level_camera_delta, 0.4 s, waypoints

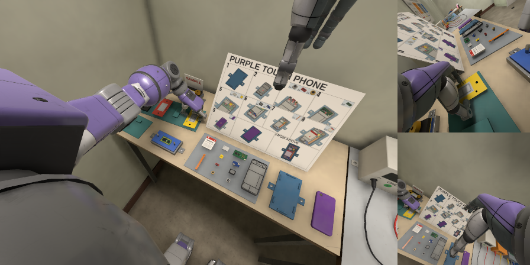R 134 142 226, 0 100 0, 50 0 87, 96, tips 15 -12 123, 21 106 124, 4 106 125, -13 107 122. L -24 590 472, 0 100 0, -92 0 39, 30, tips 16 -16 110, 16 -78 109, 6 -44 67, -10 -41 60. Base. Head 30 56. Camera 599, 0 83 56, 100 0 0

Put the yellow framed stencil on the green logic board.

R500500500 L499480500500500500485t500497499i500503499m500500498r500499498 E500499
